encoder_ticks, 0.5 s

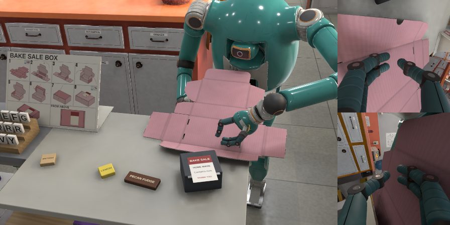R joints 5 20 -14 107 133 -74 -106, 257 -39 813, 3 89 45, 1 -45 89, 13, tips 0 -16 146, 12 14 147, -12 14 147. L joints 90 57 -68 91 110 -48 133, 559 27 816, 5 -70 -72, 4 -72 70, 14, tips 0 15 145, 12 -15 146, -12 -15 147. Torso joints 390. Base. Camera 1544 290 1600, -75 -36 -55, -40 91 -5
2102,2271,1886,3271,3558,1202,837,13,0,-16,146,12,14,147,-12,14,147,3066,2692,1278,3079,3302,1503,3566,14,0,15,145,12,-15,146,-12,-15,147,390,0,0,2048

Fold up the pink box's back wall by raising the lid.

2198,2255,1852,3008,3570,1036,713,13,0,-16,146,12,14,147,-12,15,147,3041,2697,1274,3125,3284,1533,3576,13,0,15,146,12,-15,146,-12,-15,147,390,0,0,2048
